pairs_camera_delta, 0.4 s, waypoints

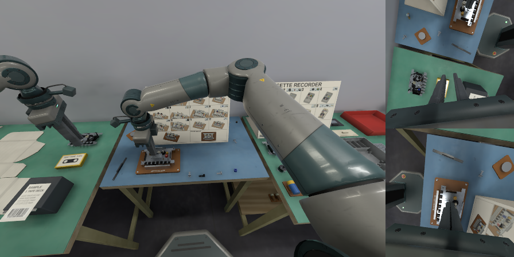R -179 107 582, 1 72 70, -6 -69 72, 1. L -451 45 505, 0 72 70, 45 62 -64, 23. Base. Camera 557, 0 -71 -70

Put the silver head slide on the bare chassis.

R: position x=+0 y=+5 z=+5 rotation rx=+0.3 ry=-0.2 rz=+0.2 grip=-1 | L: position x=+0 y=+0 z=+0
